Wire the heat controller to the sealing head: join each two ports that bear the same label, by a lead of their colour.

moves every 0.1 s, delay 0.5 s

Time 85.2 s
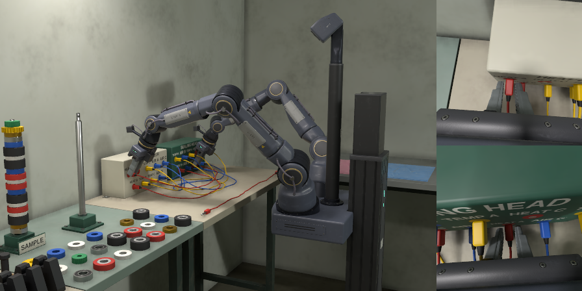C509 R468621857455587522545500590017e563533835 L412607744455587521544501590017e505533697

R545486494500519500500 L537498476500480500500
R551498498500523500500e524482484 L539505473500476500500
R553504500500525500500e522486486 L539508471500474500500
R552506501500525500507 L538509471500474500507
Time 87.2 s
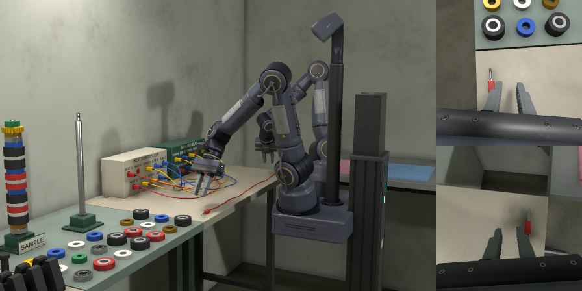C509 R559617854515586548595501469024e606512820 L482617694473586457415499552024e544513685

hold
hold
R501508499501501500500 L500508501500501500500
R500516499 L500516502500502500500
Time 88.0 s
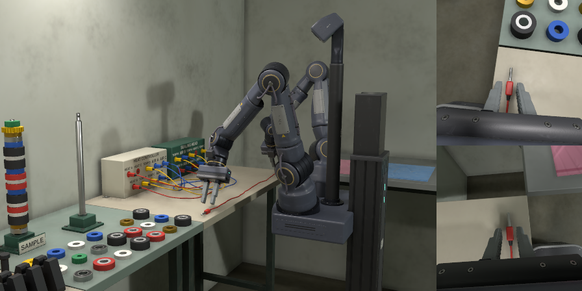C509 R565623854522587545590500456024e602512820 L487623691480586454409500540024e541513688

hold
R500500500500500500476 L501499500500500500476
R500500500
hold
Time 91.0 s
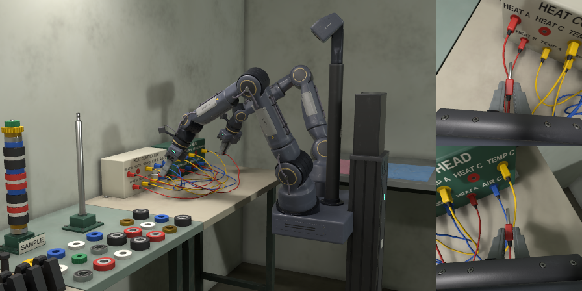C509 R495606857462587533565500576013e584518827 L439606744452587510520500598013e522520698

hold
R501499499
hold
hold
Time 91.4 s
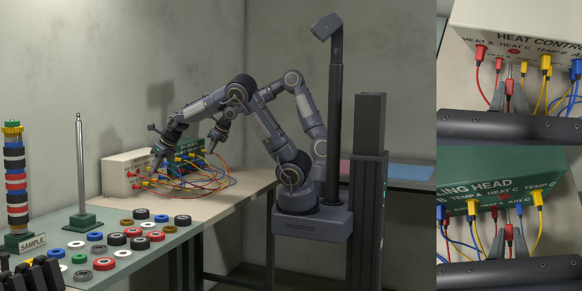C509 R482607859456587524547499588013e578523833 L429607753455587520542500591013e514525698

hold
R497499502 L497499502
R493499504 L494499504501500499500
R491500505 L492500505
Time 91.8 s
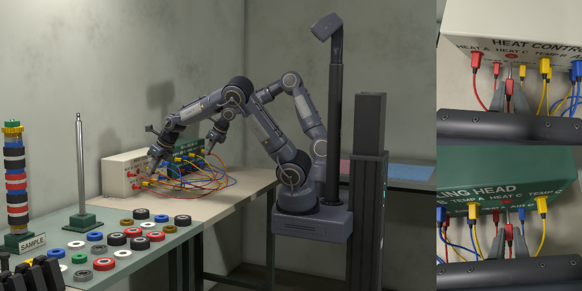C509 R481607859455586523545500589013e578523833 L429608753455586522544500590013e514525698

R491499505 L491499504
R492499505 L491499504
R491499505 L490499505
R491499505500500500500 L491500505
R491499505 L490499506500500501500
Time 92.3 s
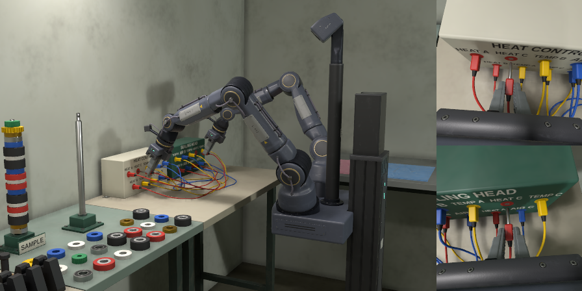C509 R479608861455587523545500589013e575525834 L426608754455587522544499590013e511527699

R490499505 L489499506
R488500506 L488499507
R487500507 L485500508
R488500506 L485500508
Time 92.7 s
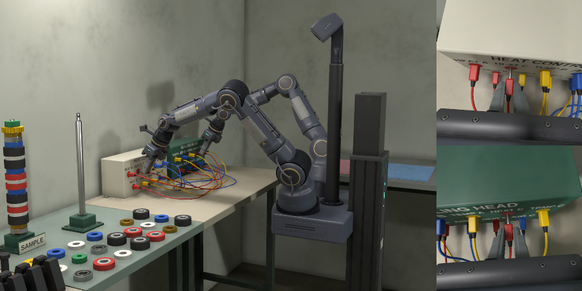C509 R475607862456587522545500589013e572527835 L423608756456587522544499590013e509529701

R490500505 L488500506
hold
hold
R496499502 L496499502
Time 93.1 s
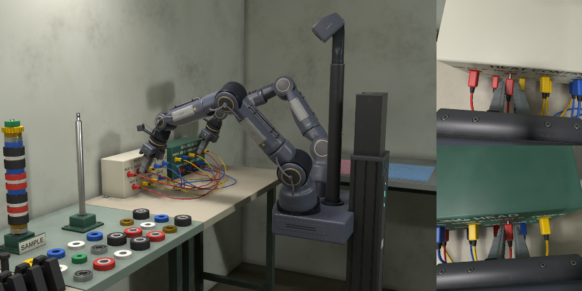C509 R472607864456587522545500589013e569530836 L420607757457588521543500590013e506531704

R501499499 L502499500
R503499499 L503499499
R502499499
hold
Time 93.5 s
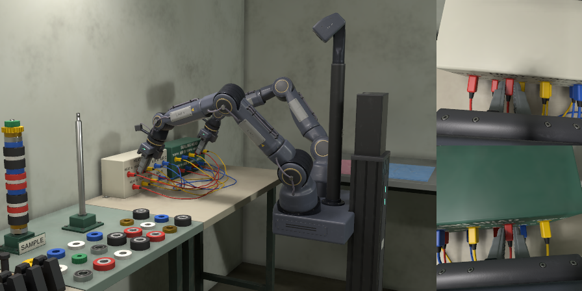C509 R472607864457588522545500589013e568530836 L419607758457588521543500590013e505532704

hold
hold
hold
R503498498
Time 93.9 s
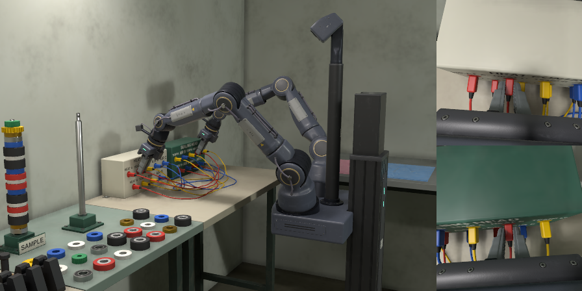C509 R472607864456587522545500589013e570529835 L419608758456587522543500590013e506531703

hold
hold
R503498498500499500510 L502498500500501500510
R502498498499499500504 L501498500500501500504
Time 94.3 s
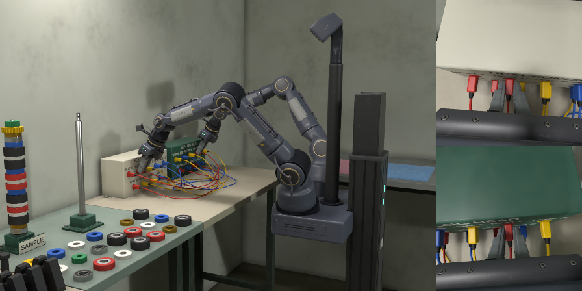C509 R472608864456587523545500589013e570528835 L419608758455587522543500590013e507530703

hold
R501498499500500500500
R501499500
R502498499 L502499499
R510493495 L510493495
R520486490 L520486489
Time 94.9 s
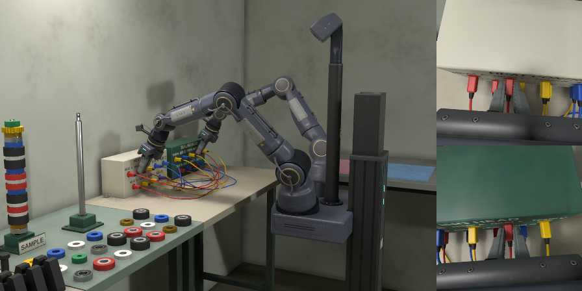C509 R472607864455587522544500590020e570528835 L419608758456587522544500590013e507531703

R532478486 L530477483
R540473485500500500540 L536473478500500500540
R543469486500500500540 L537468475500500500540
R543467488500500500540 L535467473500500500540
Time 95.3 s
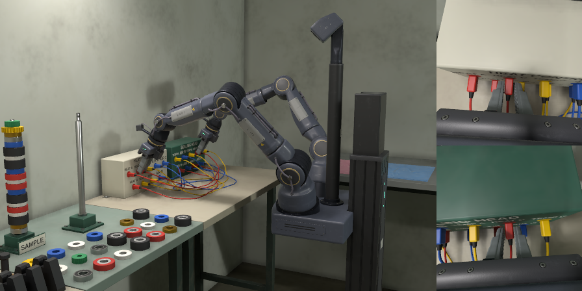C509 R473607863456587522544500590017e572527835 L420607758456587522544500590017e508529702

R542469490500500500540 L534469472500500500540
R541474490500500499540 L533474472500500500540
R538479490500500499540 L530479475500500499533
R531484492499500500528 L525485480
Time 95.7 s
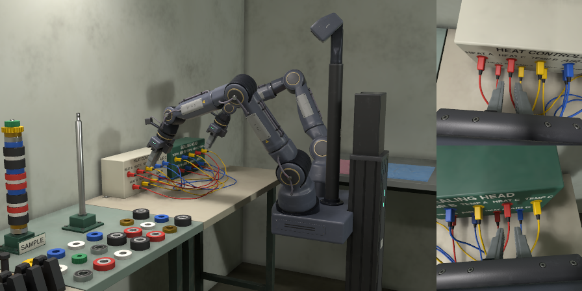C509 R489595857455587522544500590017e589518831 L435595748455587522544500590018e523520693

R523489494 L519489485
R518492496 L515492488
R511496497 L508496493
hold
